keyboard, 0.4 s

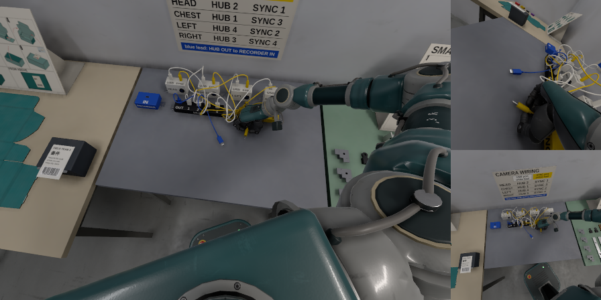R 82 677 386, -4 99 -13, -97 -1 25, 8, tips 18 31 106, 18 64 108, 7 43 74, -10 40 66, -21 39 60. Base. Head -18 65. Camera 674, 0 91 41, 100 0 0

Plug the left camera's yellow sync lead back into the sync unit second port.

> a1 f1 w1 k2 e1 j1 x1
